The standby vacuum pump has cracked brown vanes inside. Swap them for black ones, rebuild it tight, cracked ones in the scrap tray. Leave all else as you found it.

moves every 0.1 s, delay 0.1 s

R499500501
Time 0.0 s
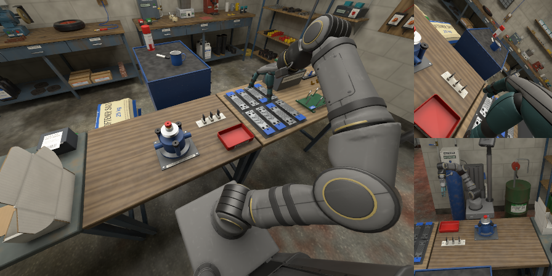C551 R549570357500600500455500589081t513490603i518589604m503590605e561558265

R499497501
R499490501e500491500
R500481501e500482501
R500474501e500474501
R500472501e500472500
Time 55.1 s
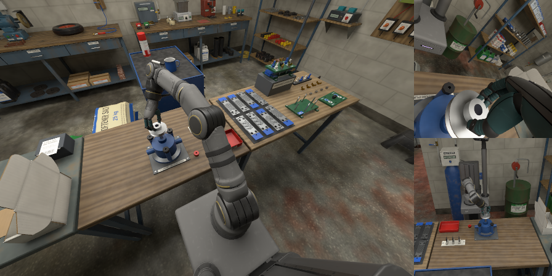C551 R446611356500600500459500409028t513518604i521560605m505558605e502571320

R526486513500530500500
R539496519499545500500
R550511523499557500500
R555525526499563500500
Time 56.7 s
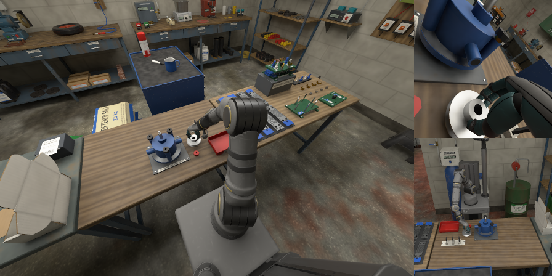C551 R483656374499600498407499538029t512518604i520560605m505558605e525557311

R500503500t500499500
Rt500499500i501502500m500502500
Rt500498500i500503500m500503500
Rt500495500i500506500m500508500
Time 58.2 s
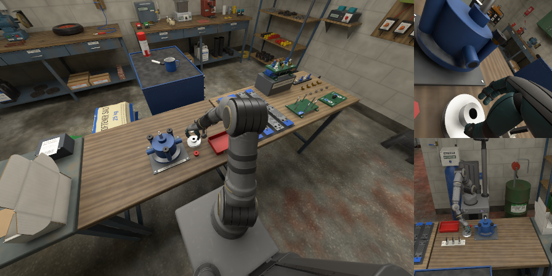C551 R482652374499600499409499542041t513514604i520567605m505567605e524556310

R473454492500540500500t500498500i500499500m500499500
R475464491501538500500
R479474491501534501500m500501500
R482480492501530501500
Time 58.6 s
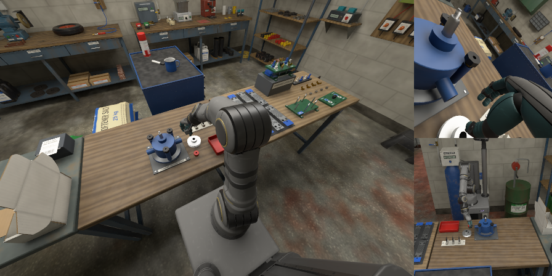C551 R475639371500600499433501574039t513514604i520566605m505565605e519549295

R482482492500529501500
R482484491500529501500
R483485489500531500500
R484486487501533500500
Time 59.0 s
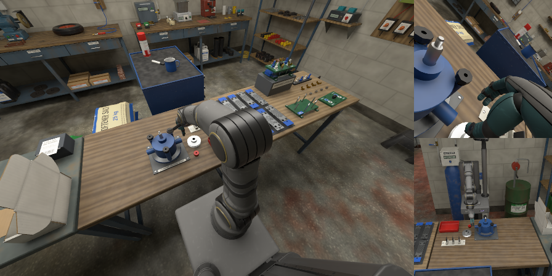C551 R469633368499600499460501592041t513513604i520566605m505566605e516547287

R484485487501535500500
R484485485502538500500
R481484476501548500500
R478484465501559500500
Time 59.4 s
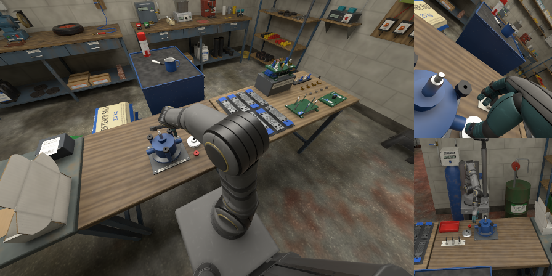C551 R464629363499600499499501600041t513513604i520566605m505566605e514547284

R478486454500568500500
R480492446500572499500
R484504448499563499500
R489516456499550499500
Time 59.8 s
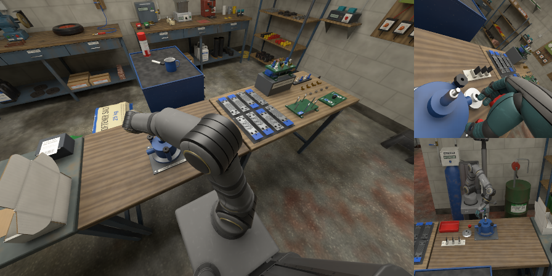C551 R457625348499600501567500575041t513513604i520566605m505566605e504550285

R494522472499532499500
R498522486t500502500i500498500m500498500
R500516495499507500500t500505500i500495500m500496500
R500510499m500496500
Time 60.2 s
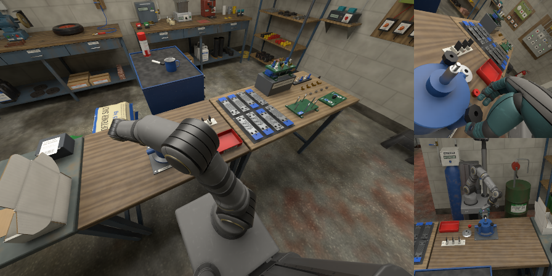C551 R455631339500600501589500547039t513513604i520565605m505565605e495554287

Ri500495500m500496500
Rt500504500i500495500m500496500
Ri500495500m500496500
Rt500503500i500495500m500496500
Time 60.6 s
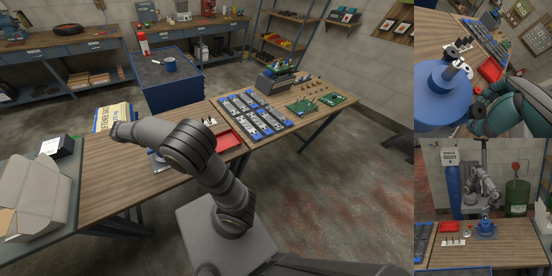C551 R454633339500600500589500546028t513518604i520558605m505560605e494555287

Rt500499500i501500500m500496500
Ri500501500m500496500
R501500500500497500500t501511498i499494499m500496499
R501500500500490500500t502522494i498488496m500491496
R500500500500484500500t501520495i499489497
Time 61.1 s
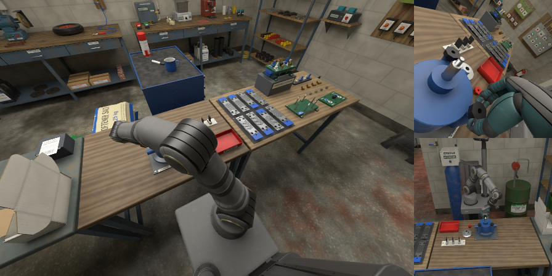C551 R455633339500600500588500547024t513520604i520556605m505557605e494555287

R500499500500480500500t501522493i499488496m500490496
R501499500500479500500
R501499500500479500500t501521493
R501499501500479500500
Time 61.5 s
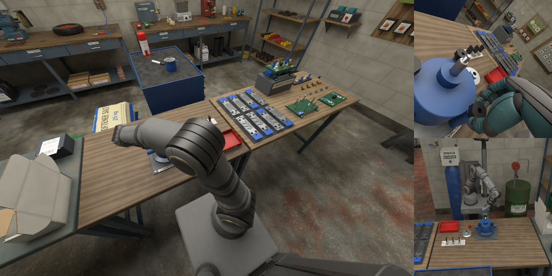C551 R455633339500600500576500565023t514521604i521556605m505556605e498553285

R501499501500478500500t501523492i498488496
R501499501500478500500t501525491i497487496m499489495
R501499501500478500500m499488495
R501499500500482500500t501527489i497486495
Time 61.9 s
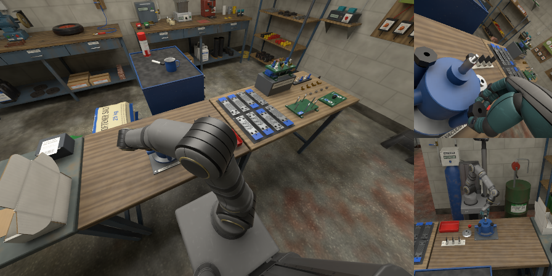C551 R454633339500600500561500580022t514521604i521556605m505556605e502550283

R501499500500488500500t502529488i498484494m500487494
Rm500486494
hold
Rt501529488
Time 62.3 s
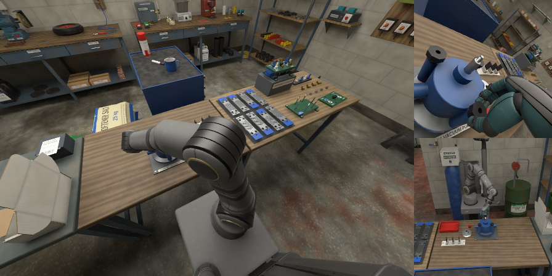C551 R454633339500600500547500588022t514522604i520555605m505556605e506549282

hold
R501499501500498500500t501527489i498485495m499487494
R501499501500481500500t500523492i498487496m500489496
R501499501500459500500t500520493i498489496m500490496
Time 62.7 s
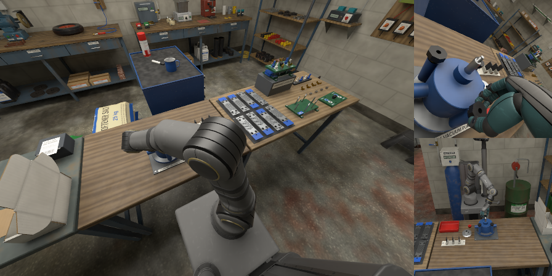C551 R454633339500600500545500589022t514522604i521555605m505556605e506549282

R501499501500442501500t500518494i498490497m500491497
R501499500500434500500t500517495i498491498m500492497
R501499500500438500500t500517495i498492498m500493497
R501499500500444500500t500516496
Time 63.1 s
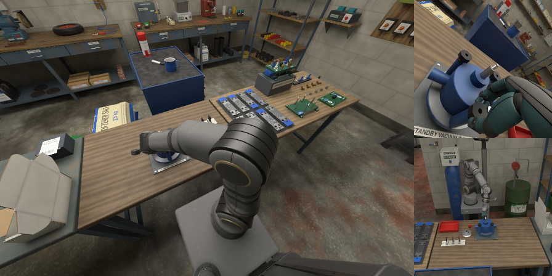C551 R454633339500600499486501599023t513521604i520555605m505556605e517546279

R501499500500451501500t500515496e523500501
R501499501501455501500t500514497
R501499502501458501500i499492498m499493498e520502516
R501499502501460501500
